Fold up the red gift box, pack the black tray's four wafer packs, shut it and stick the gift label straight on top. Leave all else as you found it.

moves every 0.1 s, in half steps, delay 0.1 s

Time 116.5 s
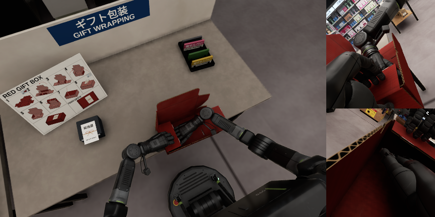C566 R527768316476593473416466458028t556604574i526639602m504653602r482645598l460623585e614713295 L506740303537591518419542459041t515482625i521425626m504426625r488425621l473423609e457686214

R487498494 L504508499m500503500
Rm500501499
Rr500501499 Lm500502500
R497498497i500499500 Lt500496499m500501500
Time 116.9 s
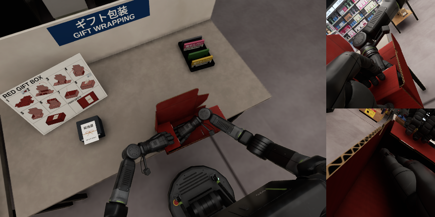C566 R525767316475593473416466459028t556604574i526641600m505653603r482644598l460623585e613713295 L506740303537591518419541459041t515482624i521425626m503427625r488425621l473423609e457686214

hold
Ri501503496 Lm501500501
Rm499502498r500502498 Lt500496500
R499498498
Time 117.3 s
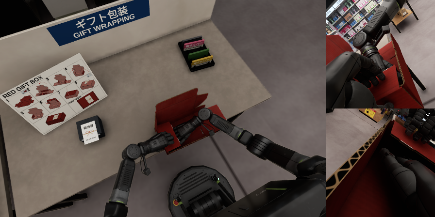C566 R525768316475593473416466459027t556604574i526638603m505653603r482644598l460623585e613713295 L505740303537591518419541459041t515482624i521425626m503427625r488425621l473423609e457686214

R508496506501500497500 Lt500496500m501499501
R515496514501504497500m499502497r500502497
R513496519507512502500i500503496m500500499r500502497
R506500517514520503500m500499501r500499500 Lt499498500m500501500
